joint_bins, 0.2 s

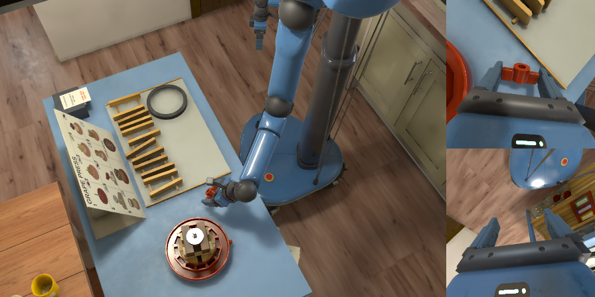R joints 0 -43 132 0 -89 0, 176 -215 889, 0 0 -100, 0 100 0, 94. L joints 71 5 75 39 -88 82, 328 507 825, 56 -29 -77, -40 -91 5, 73. Torso joints 782. Base. Camera 207 1213 2355, 5 -51 -86, -100 -7 -2

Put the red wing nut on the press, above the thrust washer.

128 128 128 128 128 128 255 103 138 147 76 105 150 171 128 128 128 128
